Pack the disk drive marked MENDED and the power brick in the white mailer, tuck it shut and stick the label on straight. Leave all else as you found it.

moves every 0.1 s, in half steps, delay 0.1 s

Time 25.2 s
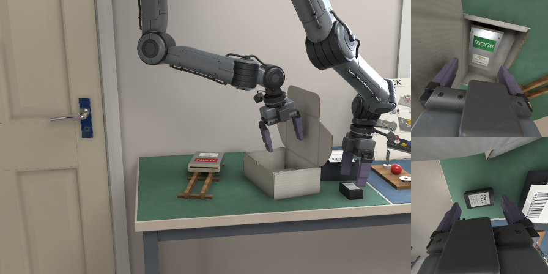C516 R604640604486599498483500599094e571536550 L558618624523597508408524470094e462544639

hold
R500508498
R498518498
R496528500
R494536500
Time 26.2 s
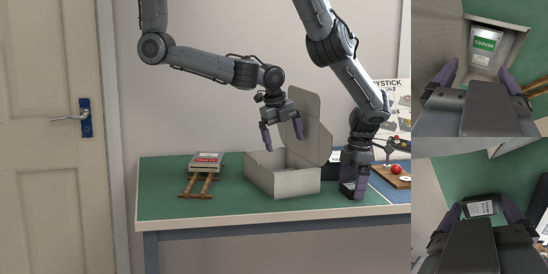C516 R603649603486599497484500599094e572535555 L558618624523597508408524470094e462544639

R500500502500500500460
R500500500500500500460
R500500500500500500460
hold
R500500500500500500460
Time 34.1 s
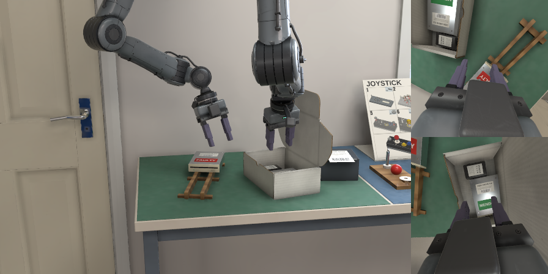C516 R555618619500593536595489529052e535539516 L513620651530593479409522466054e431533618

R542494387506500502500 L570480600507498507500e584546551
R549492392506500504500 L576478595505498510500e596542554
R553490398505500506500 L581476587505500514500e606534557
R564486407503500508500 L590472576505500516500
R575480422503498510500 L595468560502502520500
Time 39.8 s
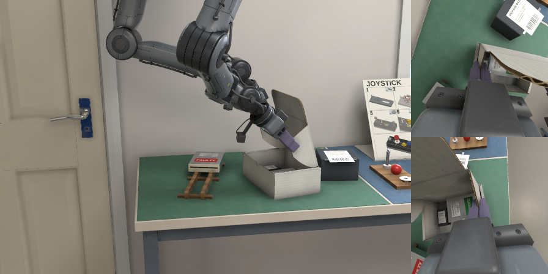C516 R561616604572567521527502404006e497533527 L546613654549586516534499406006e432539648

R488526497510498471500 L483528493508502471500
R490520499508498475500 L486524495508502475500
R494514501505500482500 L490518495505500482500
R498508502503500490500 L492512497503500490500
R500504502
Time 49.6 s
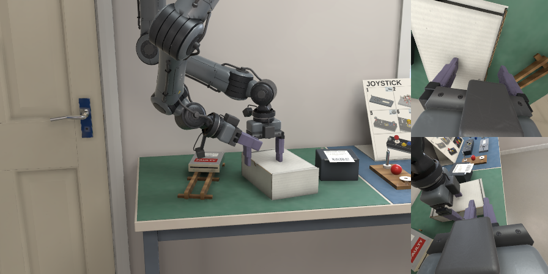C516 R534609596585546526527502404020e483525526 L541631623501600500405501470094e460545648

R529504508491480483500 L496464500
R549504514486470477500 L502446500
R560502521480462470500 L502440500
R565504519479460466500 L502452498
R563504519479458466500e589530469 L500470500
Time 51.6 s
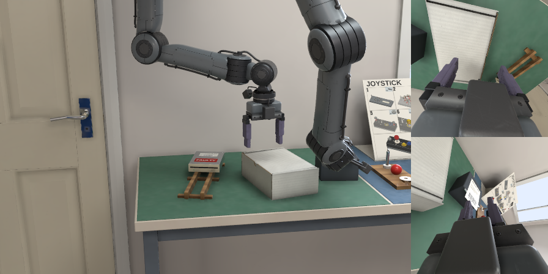C516 R594620613516525596523405521036e569531517 L541617623500600500405500470094e456544649

R540526503478468472500
R528522502484476479500
R516514501489486487500
R506508500492492495500
hold
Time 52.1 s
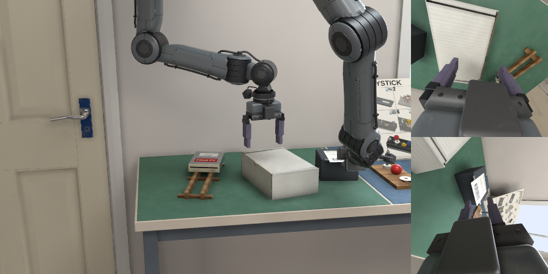C516 R601625614502537593501407537036e579527522 L541617623500600500405500470094e456544649

hold
R500500500500500500500
R500500500
hold
R500500502
R499504508
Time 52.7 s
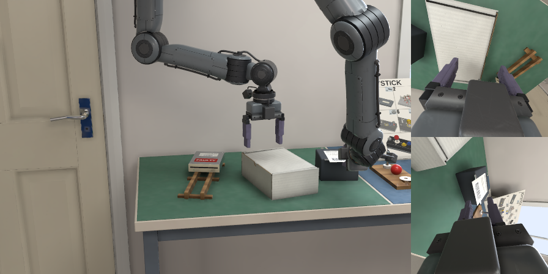C516 R602625614502537593501407537036e579527522 L541617623500600500405500470094e456544649

R500508518500502500500
R500512528
R499518534500502500500
R501518538
R501518538500502500500
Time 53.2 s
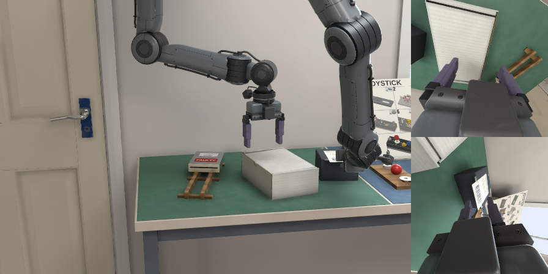C516 R602628621503537593501407537036e577531530 L541617623500600500405500470094e456544649

R501516534
R500514528498502500500
R500510520
R501506512500502500500
hold
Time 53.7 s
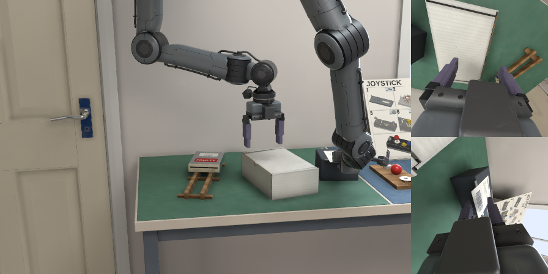C516 R602632628505537593502407537036e574534539 L541617623500600500405500470094e456544649

R500502500
R500502500500500500464
hold
hold
hold
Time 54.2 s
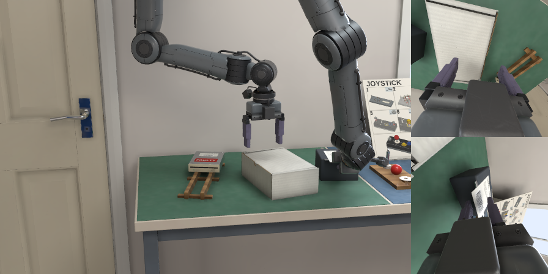C516 R602632628505537593502407537031e573534539 L541617623500600500405500470094e456544649

hold
hold
hold
hold
R500508496
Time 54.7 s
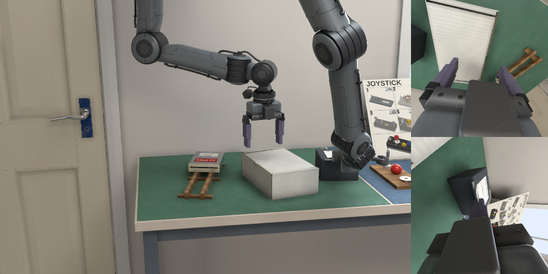C516 R602630629505535594502406535000e573534539 L541617623500600500405500470094e456544649

R500498496
R499482494
R499458492
R501444490
R502442494
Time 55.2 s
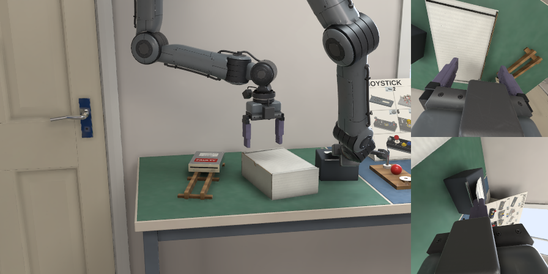C516 R602623627505537593502407537000e580529528 L541617623500600500405500470094e456544649

R500452498e531468464
R498466500
R500478500
hold
R500498500
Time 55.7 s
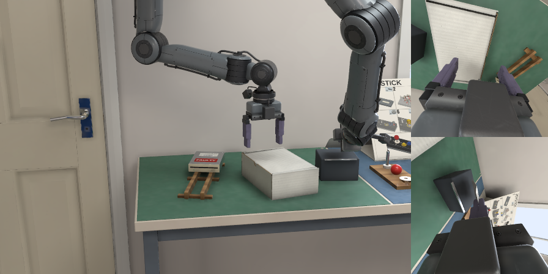C516 R602614627505537593502407537000e585523522 L541617623500600500405500470094e456544649

hold
hold
R476494496504494500500 L503492508500500500460
R448486494510488501500 L508484519500500500460
R419480487516482503500 L512474529500500500460
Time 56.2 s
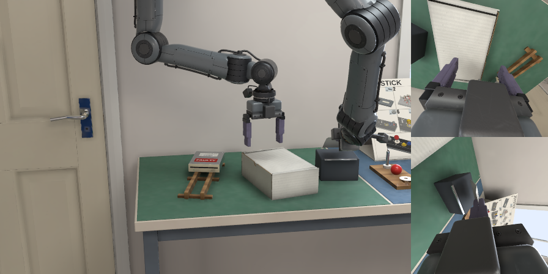C516 R596613626500534594501406534000e584523521 L542615625500600500405500470094e456544649

R395478483518476503500 L513464537
R385484480518474501500 L515462541500498500460
R387494481516474501500 L517466540502500500460
R393506479514476501500 L521472538502500500464
R405514480510478501500 L521480534500500500500
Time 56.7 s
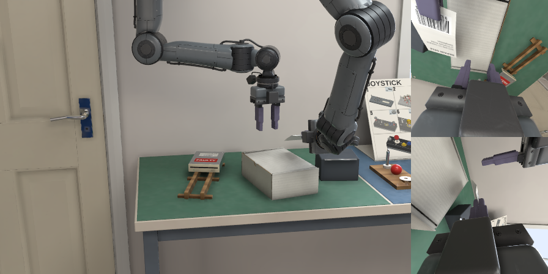C516 R567610621478519596496402519000e579526518 L546606635500600501405500469026e457544648

R431516484504484500500 L516496523
R461514489502492498500 L513506511
R480508494 L510506503
R490506497500498500500
L500502502498500500500
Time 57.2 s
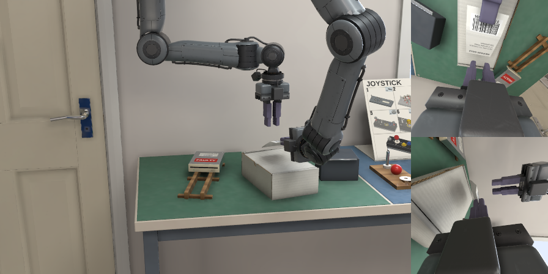C516 R556613618470517594494401516000e576528519 L549606639500600500405500470018e459545647

hold
hold
hold
R500510504
R500524506 L500502500
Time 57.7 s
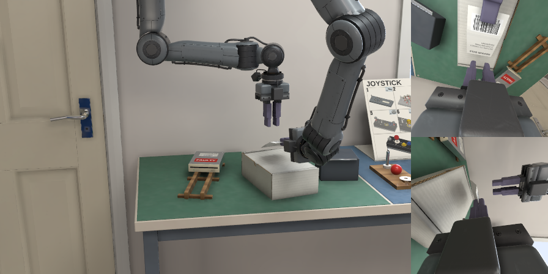C516 R556614619470517594494401516000e576529520 L549606639500600499405500470018e459545646

R499536510 L500516500
R501542510498500502500 L500534498
R501538506 L502552498502500500500
R500530500 L502566498
R500520498 L502574496
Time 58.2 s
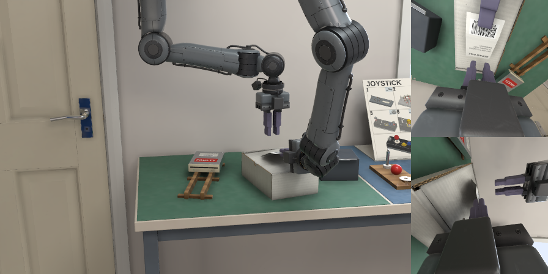C516 R556624620470517594495402517000e570535528 L550617638500600500405500470018e461545648

R500512500 L502570496
L502554498
L502538498
L502524498
R500500500500498500514 L500514500
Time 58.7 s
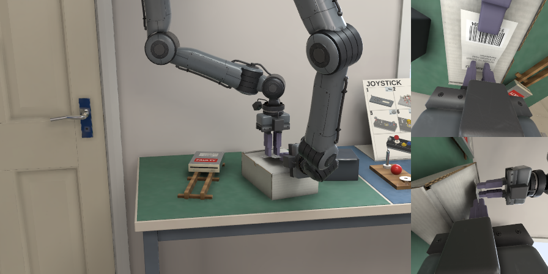C516 R556625620470518594495402517000e568536529 L550631638500600500405500470018e466545649

hold
R500500500500500500500
hold
hold
hold
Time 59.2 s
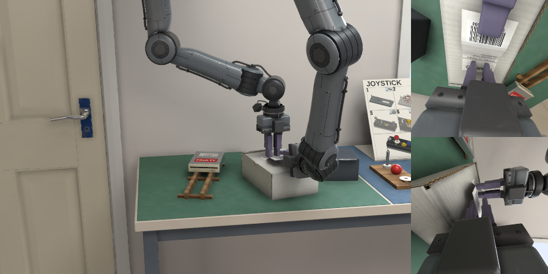C516 R556625620470518594495402517014e568536529 L550631638500600500405500470018e466545649

R500500498
R503498492 L498492500
R505496484 L500480494
R508496475 L511484467
R513492463 L519498441
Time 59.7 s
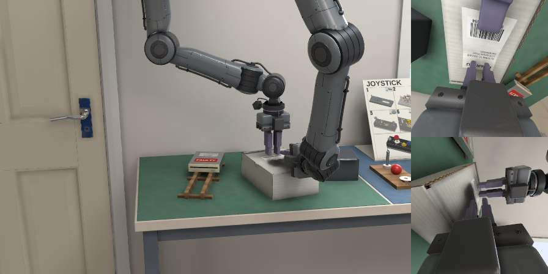C516 R557625618470517594495402517014e569535527 L551629635500600500405500470018e466545648

R516486449 L516514453
R519480441 L505524482
R517476441 L500516498
R519474441500500500540 L498504500
R519474443500500500540 L498492498
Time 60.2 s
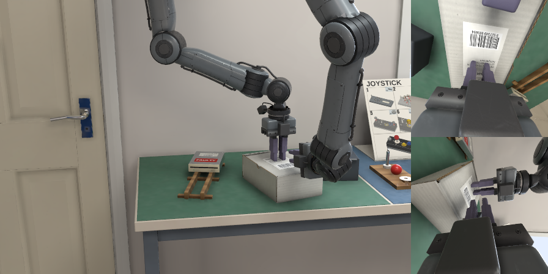C516 R562619602470518594495402517014e574528515 L553631629500600500405500470018e470544647

R518472449502500500540 L501482492
R514472457502500500540 L509486467
R511474465500500500536 L519498443
R510476471 L516512455e528496476
R508478477 L505522484
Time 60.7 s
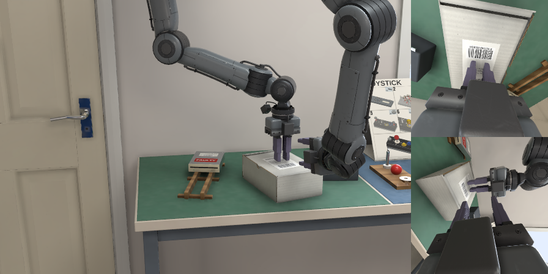C516 R566612591470518594495402517054e578520505 L556630620500600500405500470018e474544643

R503484486 L498516498
R503492490 L498504502
L498494504
L497478508500500500540
L497454514500500500540
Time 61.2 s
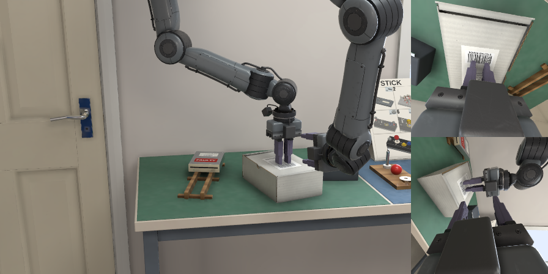C516 R566610588470518594495402517060e579518503 L556629620500600500405500470018e473544643

L495434518500500500540
L492420521500500502540
L490416525500500502530
L492422525
L492434521
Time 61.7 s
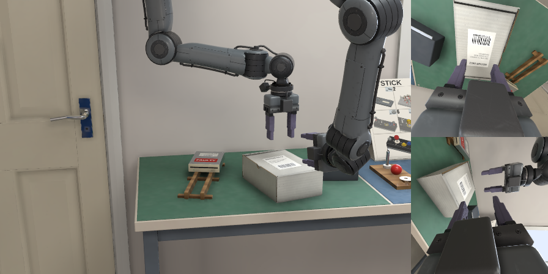C516 R566610588470518594495402517060e579518503 L554608626500600500405500470060e466545646

L497452516
L497472510
L498488504
hold
hold
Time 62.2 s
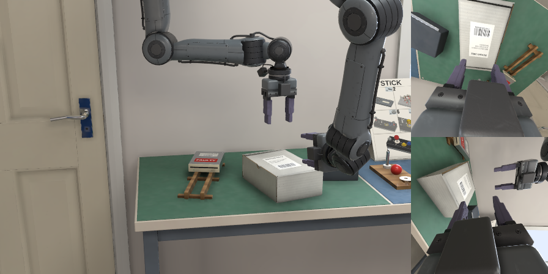C516 R566610588470518594495402517060e579518503 L553601629500600500405500470059e464545646

L503520488500498500460
L508542475500498500460
L513562461500496500460
L518578453
L518584449500496498500
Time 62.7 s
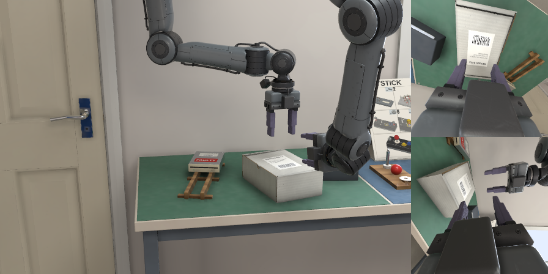C516 R566610588470518594495402517060e579518503 L556614621499600500405499467044e470544645

L516578455500494498474
L508564471
L505550486
L502536494
L500524496
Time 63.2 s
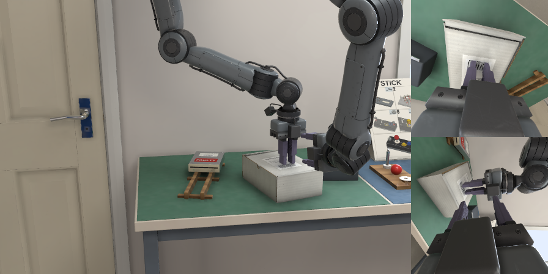C516 R566610588470518594495402517060e579518503 L558631614500600501406500465018e478543641

L500510498
L500504500
L500494500
L498480504500500500540
L497456508500500500540
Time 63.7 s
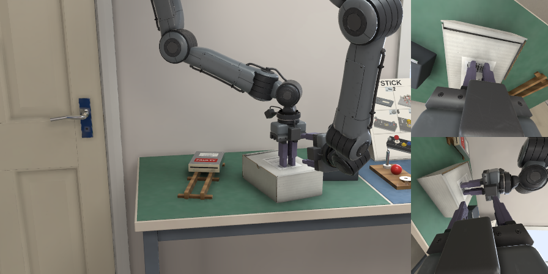C516 R566610588470518594495402517060e579518503 L558629614500600500406500465018e477543641

L495438514500500502540
L495426518500500502540
L492420519500500500528
L493424517
L493434515
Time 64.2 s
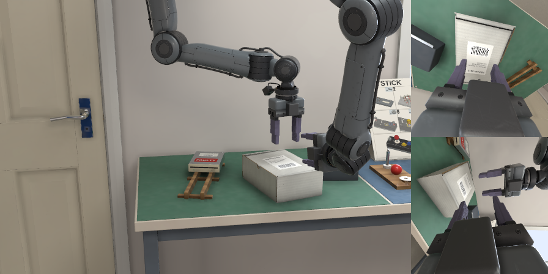C516 R566610588470518594495402517060e579518503 L556608619500600500406500465060e470544645

L495454510
L498472506
L500488504
hold
hold
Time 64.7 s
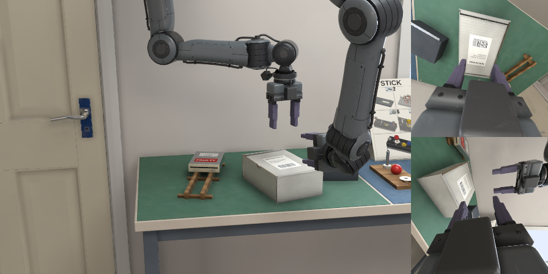C516 R566610588470518594495402517060e579518503 L556602620500600500406500465060e469544645

hold
hold
hold
hold
hold
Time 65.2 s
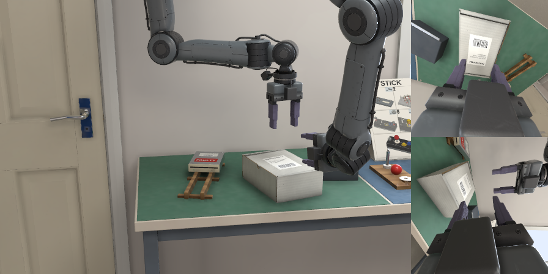C516 R566610588470518594495402517060e579518503 L556602620500600500406500465060e469544645

hold
hold
hold
hold
hold
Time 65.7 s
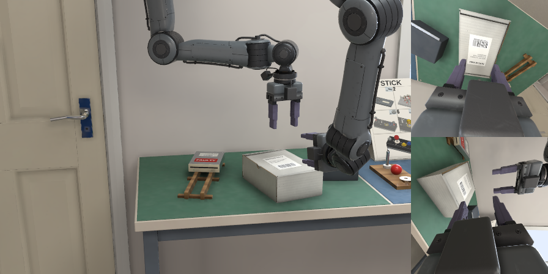C516 R566610588470518594495402517060e579518503 L556602620500600500406500465060e469544645

done
